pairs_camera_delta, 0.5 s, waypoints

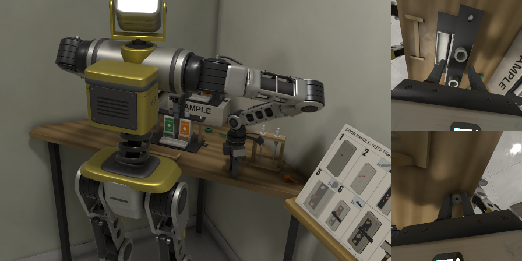R 138 148 1567, -5 89 45, 17 46 -87, 22. L -67 -71 1735, -4 89 45, 35 -41 84, 54. Base. Camera 848, 5 -89 -45

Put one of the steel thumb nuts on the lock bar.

R: position x=+0 y=+1 z=+0 rotation rx=+0.3 ry=+0.1 rz=-0.6 grip=-10 | L: position x=-1 y=-20 z=-8 rotation rx=+0.7 ry=+2.7 rz=+3.2 | base forward=+0 left=+0 turn_left=-0.1
